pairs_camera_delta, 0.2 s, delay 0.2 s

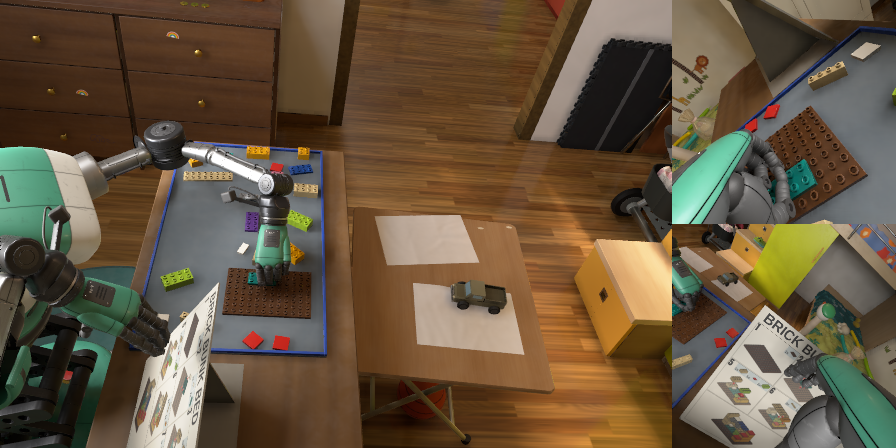R -331 171 892, -11 70 71, 99 6 10, 96, tips 15 -12 123, 21 106 124, 4 106 125, -13 107 122, -28 104 102. L -163 127 1297, -10 73 67, -3 -68 73, 0, tips 17 -41 104, 20 -52 105, 6 -44 67, -10 -41 60, -21 -40 54. Base. Camera 1821, 11 -70 -71

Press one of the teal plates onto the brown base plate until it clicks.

R: position x=+2 y=+0 z=+1 rotation rx=+0.0 ry=-0.1 rz=+0.1 | L: position x=+0 y=+1 z=+2 rotation rx=+7.2 ry=-0.1 rz=+1.5 thumb thumb_x=+1 thumb_y=-5 thumb_z=-2 index index_x=+1 index_y=+4 index_z=-2 middle middle_x=+0 middle_y=+1 middle_z=+1 ring ring_x=+0 ring_y=+0 ring_z=-1 little little_x=+0 little_y=+0 little_z=+1 | base forward=+0 left=+0 turn_left=+0.0
